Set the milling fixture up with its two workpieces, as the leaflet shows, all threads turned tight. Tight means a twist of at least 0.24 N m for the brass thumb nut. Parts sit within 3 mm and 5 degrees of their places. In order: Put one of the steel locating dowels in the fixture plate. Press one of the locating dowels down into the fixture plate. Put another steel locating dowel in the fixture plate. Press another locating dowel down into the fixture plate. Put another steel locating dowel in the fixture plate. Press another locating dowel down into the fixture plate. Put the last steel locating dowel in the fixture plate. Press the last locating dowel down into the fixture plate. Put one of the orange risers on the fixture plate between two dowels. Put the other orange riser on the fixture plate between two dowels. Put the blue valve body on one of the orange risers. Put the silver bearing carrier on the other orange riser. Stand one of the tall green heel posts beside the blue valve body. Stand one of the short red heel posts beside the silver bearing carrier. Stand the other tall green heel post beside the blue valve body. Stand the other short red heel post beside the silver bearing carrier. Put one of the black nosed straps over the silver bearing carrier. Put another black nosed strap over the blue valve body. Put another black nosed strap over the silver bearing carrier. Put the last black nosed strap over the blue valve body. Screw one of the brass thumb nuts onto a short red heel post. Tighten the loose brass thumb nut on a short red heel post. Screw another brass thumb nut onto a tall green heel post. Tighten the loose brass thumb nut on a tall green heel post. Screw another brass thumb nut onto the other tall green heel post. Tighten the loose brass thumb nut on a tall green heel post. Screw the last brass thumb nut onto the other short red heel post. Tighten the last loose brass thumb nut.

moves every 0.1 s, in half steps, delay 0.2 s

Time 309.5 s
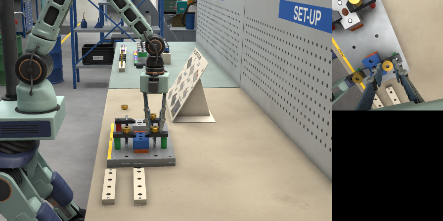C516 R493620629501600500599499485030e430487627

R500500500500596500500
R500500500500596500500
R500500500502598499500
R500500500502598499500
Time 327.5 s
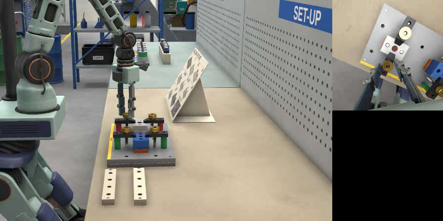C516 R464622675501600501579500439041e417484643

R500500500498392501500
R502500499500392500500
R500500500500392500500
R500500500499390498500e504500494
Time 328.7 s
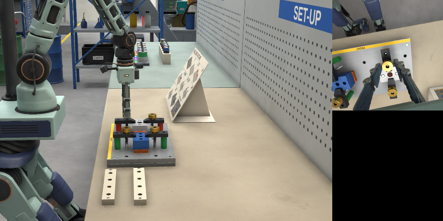C516 R464621675501600500473500596041e422484635

R500500500500498500500
R500500500500500500500
R500500500500502500485
R500500500500512500500
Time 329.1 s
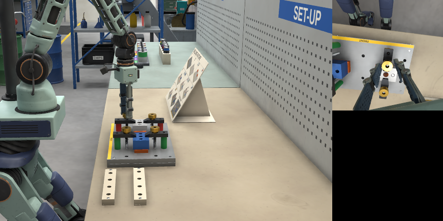C516 R464621675501600501456500590041e423484634

R500500500500526500500
R500500500500550500500
R500500500500574500500
R500500500503594501495
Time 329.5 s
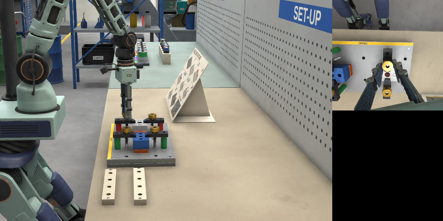C516 R464622675501600501469500595031e423484635

R498500501503604501500
R499500503500610500500
R499500503500612500500
R500500500502610499500
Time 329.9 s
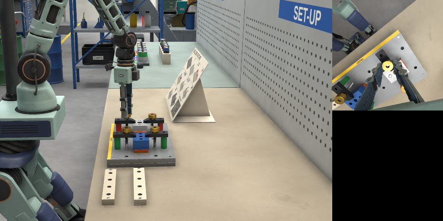C516 R464622675501600501529499596031e421484637

R500500500503610501500
R500500500501612502500
R500500500500612500500
R500500500500610500500
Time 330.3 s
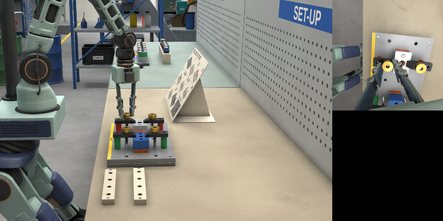C516 R464622675501600501594499533030e419484640

R500500500501608502500
R500500500501612502500
R498500501501610502500e488500517
R498500501503612501500
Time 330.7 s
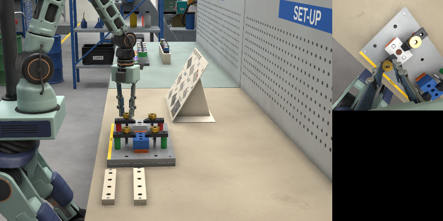C516 R464622675501600501588500452030e418484642

R498500501502612499500
R498500501501612502500
R498500501501610502500
R498500501503608501500
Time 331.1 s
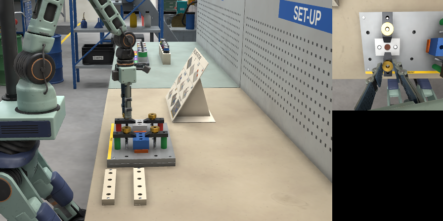C516 R464622675501600500522500402030e415484646

R498500501502608499500
R498500501501612502500
R498500501501612502500
R499502503500610500500
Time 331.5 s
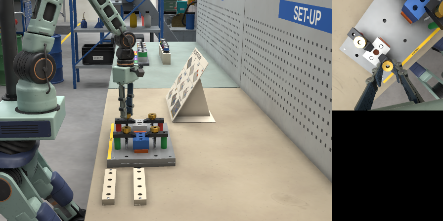C516 R464622675501600500443501418030e414484648

R499502503500608500500
R499502503503612501500
R499502503503610501500
R499502503500610500500e485504523
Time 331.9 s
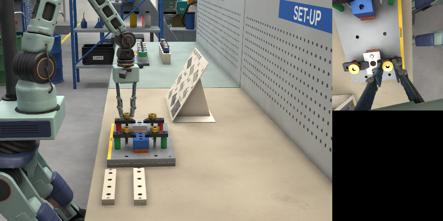C516 R464622675501600500401501487030e412484651

R499502503500610500500
R499502503501610502500
R499502503501604502500e484506528
R499502503500564500500
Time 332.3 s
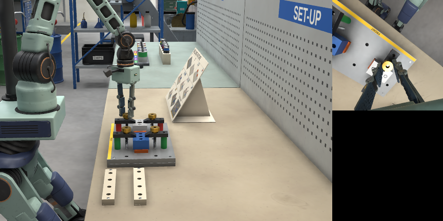C516 R464622675501600501424500565030e409485655

hold
hold
hold
R499500503502488499511
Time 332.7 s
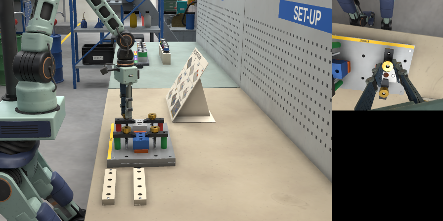C516 R464622675501600500455500589030e407486659

R499500503502472499500
R500502500500448500500
R501502497498426501500
R502500499500406500500
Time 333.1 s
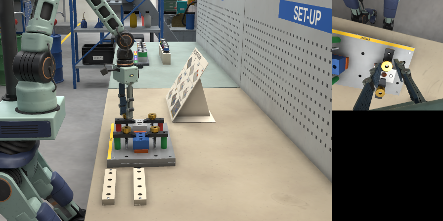C516 R464622675501600501442500582041e407486658

R500498500500396500500
R500500500499392498500
R500500500499390498500
R499500498500390500500
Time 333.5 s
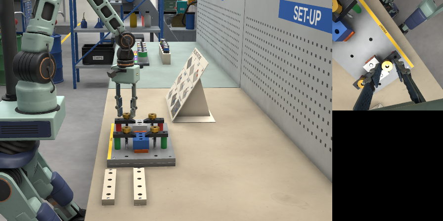C516 R464622675501600501403501524041e410485655

R500500500500392500500
R500500500500392500500
R500500500500388500500
R502500499499390498500
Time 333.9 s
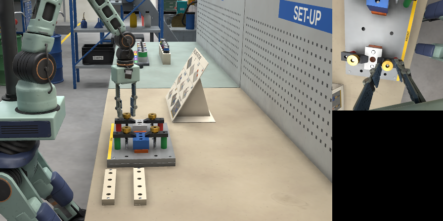C516 R464622675501600501418501443041e412484651

R502500499499390498500
R500500500498390501500
R500500500498390501500
R500500500500392500500
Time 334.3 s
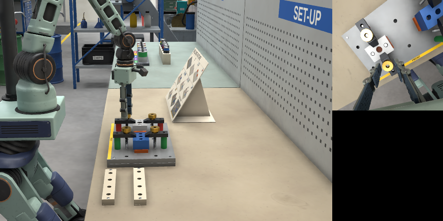C516 R464622675501600501487501401041e414484647

R500500500500390500500
R500500500499390498500
R500500500499390498500
R500500500500390500500
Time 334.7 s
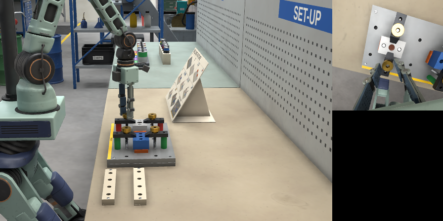C516 R464622675501600501565500424041e416484644

R500500500500390500500
R500500500499390498500e505500496
R500500500499390498500
R500500500498390501500
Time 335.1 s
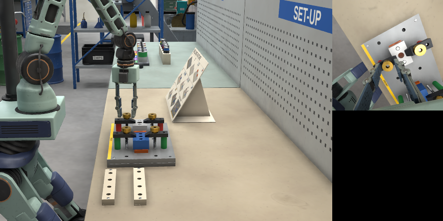C516 R464622675501600501600499497041e418484642

R502500499498390501500
R500500500499392498500
R498500501499390498500
R500500500500390500500
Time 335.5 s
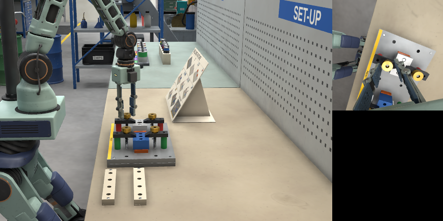C516 R464622675501600501569499572041e420484640

R502502499500388500500
R500502500500388500500
R498500501499396498500
R500498500499436498500
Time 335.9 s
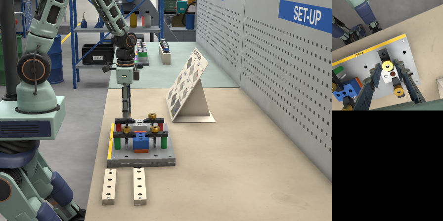C516 R464622675501600501493499600041e422484636

hold
R500500500500498500500
hold
R500500500500502500485
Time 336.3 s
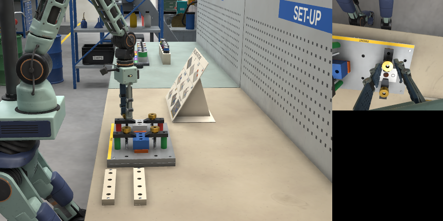C516 R464622675501600501456500590041e423484634

R500500500501512502500
R500500500501526502500
R500500500500550500500
R500500500500574500500
R500500500500594500500
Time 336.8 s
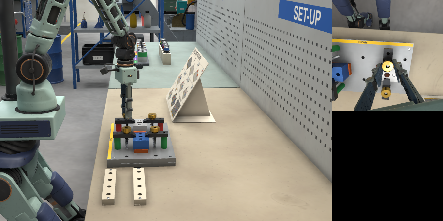C516 R464622675501600501464499593031e423484634

R500500500500604500495
R500500500501610502500
R500500500501608502500
R500500500500610500500
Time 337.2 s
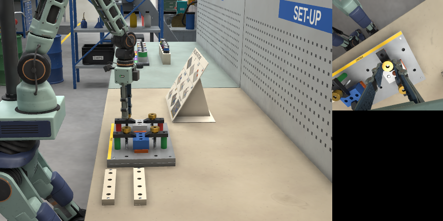C516 R464622675501600501530499595031e421484637

R500500500500608500500
R500500500502610499500
R500500500502612499500e486500518
R500500500501610502500
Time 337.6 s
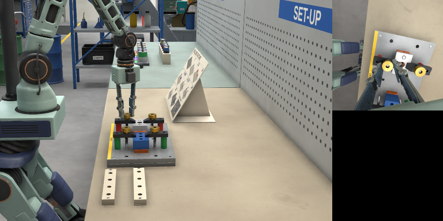C516 R464622675501600501590499543030e420484640

R500500500501610502500
R500500500500612500500
R500500500500610500500
R500500500501610502500
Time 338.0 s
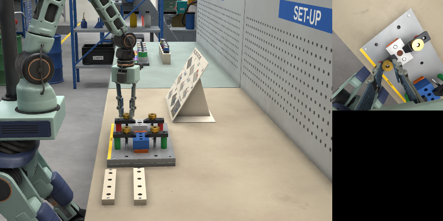C516 R464622675501600501592500461030e417484643

R500500500501610502500
R500500500502610499500
R500500500502612499500
R500500500502612499500
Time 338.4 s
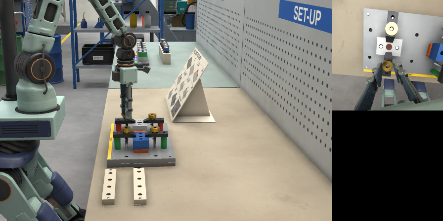C516 R464622675500600500533500406030e416484646

R500500500501610502500
R500500500501610502500
R500500500500610500500
R500500500500610500500e485502520
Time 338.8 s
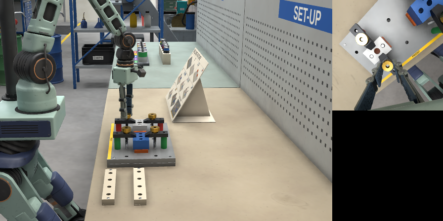C516 R464622675501600501452501412030e414484649

R500502500500610500500
R500502500500610500500
R500502500500612500500
R500502500500612500500
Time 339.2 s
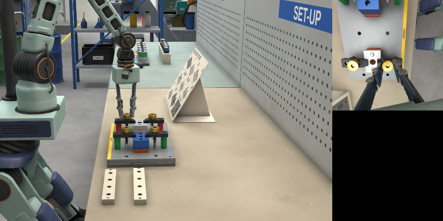C516 R464622675501600501403501476030e412485653

R500502500500608500500
R500502500500612500500
R498502501501602502500
R500502500500564500500
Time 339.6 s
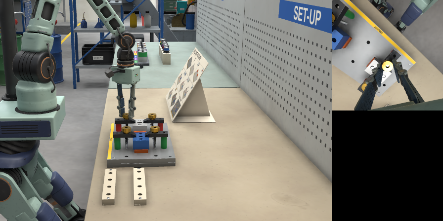C516 R464622675501600501418500557030e409485657

R498500501500522500500
hold
hold
R500500500500488500511
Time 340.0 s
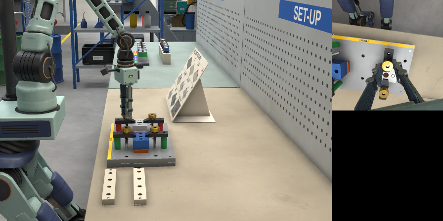C516 R464622675501600501455500589030e407486660

R500500500500472500500
R500500500500448500500
R500500500500426500500
R500500500500406500500
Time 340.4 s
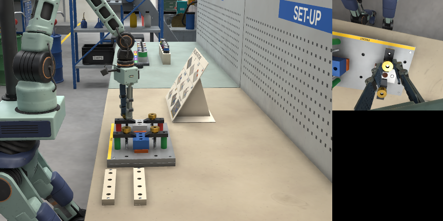C516 R464622675501600501446500584037e408486659

R500500500500396500500
R500500500500390500500
R500500500500388500500
R500500500499388498500
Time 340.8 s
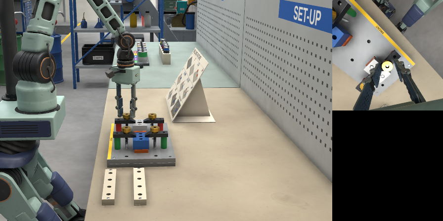C516 R464622675501600501406500534041e410485655

R500500500499390498500
R500500500500390500500
R502500499500388500500
R502500499500390500500
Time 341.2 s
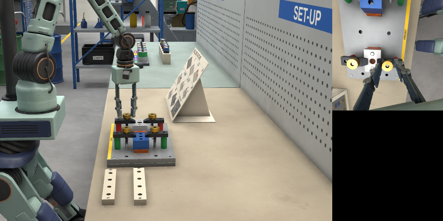C516 R464622675501600500412501453041e412484651

R500500500500390500500
R500500500500392500500
R500500500499388498500
R500500500499390498500
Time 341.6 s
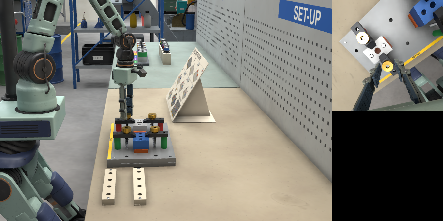C516 R464622675501600501476501403041e415484648

R498500501498392501500
R500500500498388501500
R500500500500388500500e504500494
R500500500499390498500
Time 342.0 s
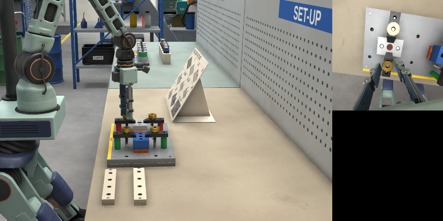C516 R464622675501600501556500417041e417484645

R498500501499388498500
R500500500500388500500
R502500499500390500500
R502500499499390498500
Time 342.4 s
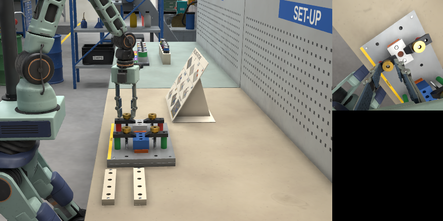C516 R464622675501600501599499487041e418484643

R500500500497390499500
R498500501498392501500
R500500500500388500500
R500500500500388500500
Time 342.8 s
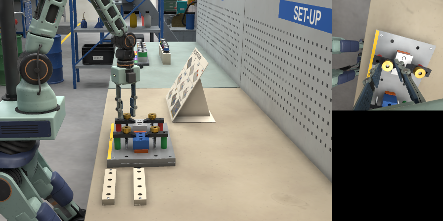C516 R464622675501600501577499564041e420484640

R500500500499392498500
R500500500499392498500
R500500500500396500500
R500500500500436500500
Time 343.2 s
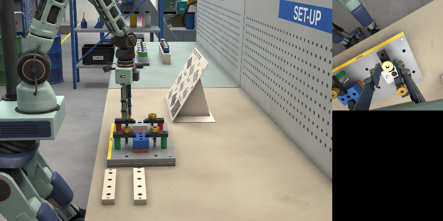C516 R464622675501600501504499600041e422484636

R500500500500480500500
R500500500
hold
R500500500500502500485
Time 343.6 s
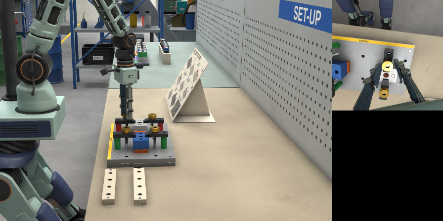C516 R464622675501600501456500590041e424485634

R500500500500512500500
R500500500500526500500
R500500500500550500500
R500500500500574500500
